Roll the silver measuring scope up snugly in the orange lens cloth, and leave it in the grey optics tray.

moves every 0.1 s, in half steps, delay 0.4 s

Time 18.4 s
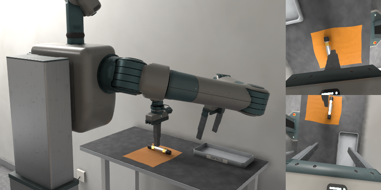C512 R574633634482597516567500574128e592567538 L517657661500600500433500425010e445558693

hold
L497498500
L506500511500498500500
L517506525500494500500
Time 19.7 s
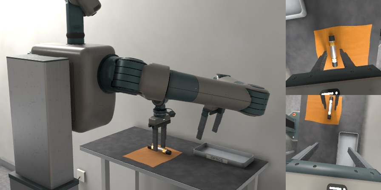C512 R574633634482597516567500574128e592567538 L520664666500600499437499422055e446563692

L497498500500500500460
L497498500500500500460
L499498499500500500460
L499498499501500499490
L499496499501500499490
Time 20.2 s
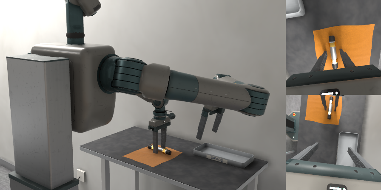C512 R574633634482597516567500574128e592567538 L520666666500600500437500422055e446565691

L496490499500500500490
L494484497500500500500
L489476492500502500500
L482478487500506500500e497482506
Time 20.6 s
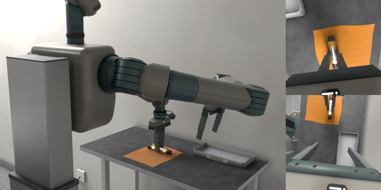C512 R574633634482597516567500574128e592567538 L521666666500600500437500422024e446565691

L479492484500508500500
L479506484500508500500
L486516489
L490516493
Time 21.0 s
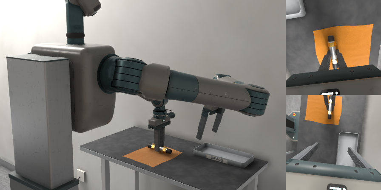C512 R574633634482597516567500574128e592567538 L520664665500600500436500423024e446563692

L494510497
hold
hold
hold
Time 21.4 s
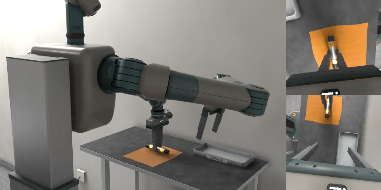C512 R574633634482597516567500574128e592567538 L517665663500600500433500425024e445563693

L497498500500500500518
hold
hold
hold
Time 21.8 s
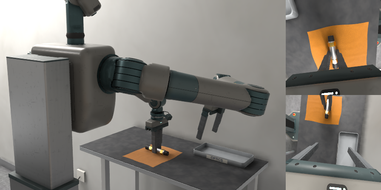C512 R574633634482597516567500574128e592567538 L517666663500600500433500425024e445563692

R493500504500500500487 L497494500
R476510518 L497476500
R455522540500500500463 L497456508497500497500
R429538565 L497440540490500490500
R410550585500500500473 L499440575484500482482
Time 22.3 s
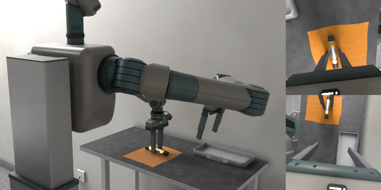C512 R574633634482597516567500574128e592567538 L517666663500600500433500425042e445563692

R398562594 L499462609480500477500
R394570595501500499474 L497490616479500476500e412518534
R398580591 L497516599483500480500
R408582584501500499487 L499526569487500484500
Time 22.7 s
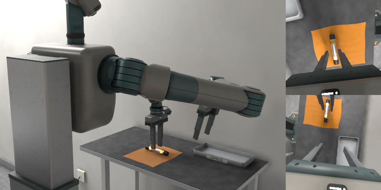C512 R565639643481597516567501574063e590571548 L517658668504600496433500426034e439560696

R428578564 L500520537493500490500
R448562544
R472538523
R486516509
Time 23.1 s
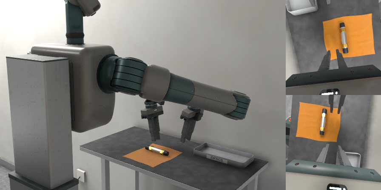C512 R550650657482597516567501574025e584577561 L517658684515598486433500426024e428562701

hold
hold
hold
hold
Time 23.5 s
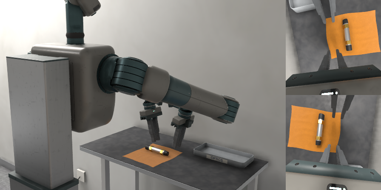C512 R542660664482597516567501574024e577584572 L517660687518597484433500426024e425565701

hold
hold
R497496497 L501498496
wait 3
R500518497 L497518497
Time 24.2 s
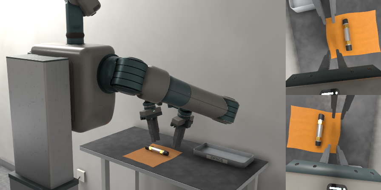C512 R541660665482597516567500574024e577585572 L517660687518597484433500426024e425565701

R501536499500498500500 L496538496
R500546497 L494546497
R500538500 L496538499
R499522499 L499522499
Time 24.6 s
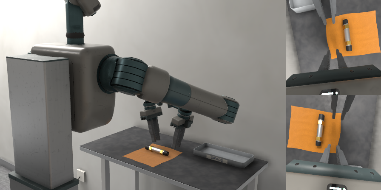C512 R541660664482597516567500574024e577585572 L517660687518597484433500426024e425565701

R499510499501500499494 L497512497500500500494
R497510497
R497510494500500500491 L494512497500500500491
R496510493499500501491 L493512496500500500491
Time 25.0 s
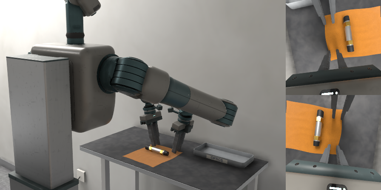C512 R542666665482597516566500575024e575588572 L517666686518597484433500426024e425569700

R494510492499500501497 L492512494500500500497
R494510492 L490512493
R494510492 L490512493
R493510490 L489512492
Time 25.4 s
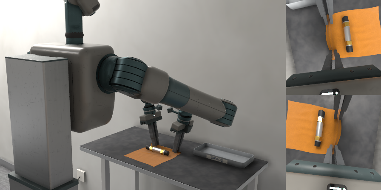C512 R541666664482597517566499575009e575588572 L517666686519597484433501426009e425569700

R493510490
L491512492
R496510493
hold
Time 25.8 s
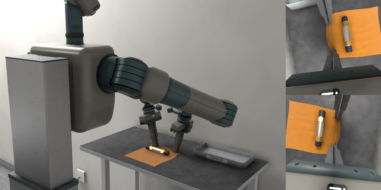C512 R541666664482597517566499575004e575588572 L517666686519597485433501426004e425569700

hold
R494496492 L492498494
R491482489 L489484492
R486464483504500496500 L483466483503500497495e483474511
R477448477508500491495 L477448475508500491500
